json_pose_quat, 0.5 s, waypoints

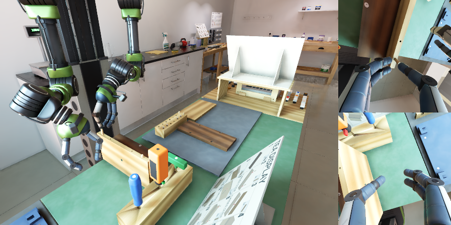R 464 -361 144, 44 -6 -90, -24 -97 -5, 39, tips 0 -29 145, 12 28 146, -12 28 146. L 360 -224 176, 9 -36 -93, 20 -91 37, 13, tips 0 16 145, 12 -14 147, -12 -14 147. Base. Camera 932 -538 534, -55 70 -46, 79 61 -1
{"right": {"position": [0.464, -0.361, 0.144], "rotation": [0.002, 0.966, -0.121, 0.227], "gripper": 0.039, "thumb": [0.000, -0.029, 0.145], "index": [0.012, 0.028, 0.146], "middle": [-0.012, 0.028, 0.146]}, "left": {"position": [0.360, -0.224, 0.176], "rotation": [0.188, 0.976, 0.108, 0.023], "gripper": 0.013, "thumb": [0.000, 0.016, 0.145], "index": [0.012, -0.014, 0.147], "middle": [-0.012, -0.014, 0.147]}, "base": [0.000, 0.000, 0.000]}

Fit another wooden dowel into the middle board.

{"right": {"gripper": 0.040}, "left": {"position": [0.360, -0.223, 0.149], "thumb": [0.000, 0.015, 0.145], "index": [0.012, -0.013, 0.147], "middle": [-0.012, -0.015, 0.147]}}
